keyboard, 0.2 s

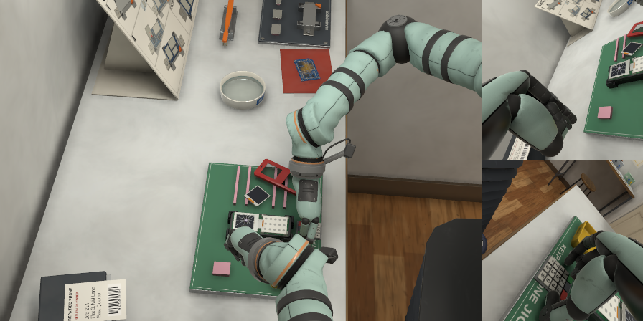R 140 1171 864, 1 100 0, -9 0 -100, 26, tips 13 13 91, 13 65 92, 5 37 62. L 16 1040 705, -12 98 17, 60 21 -77, 0, tips 18 -36 68, 15 -37 103, 5 -37 63. Base. Camera 1185, 1 75 66, 100 -1 0

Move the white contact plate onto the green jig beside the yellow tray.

R> a1 r14 x1 thumb 0 1 -1
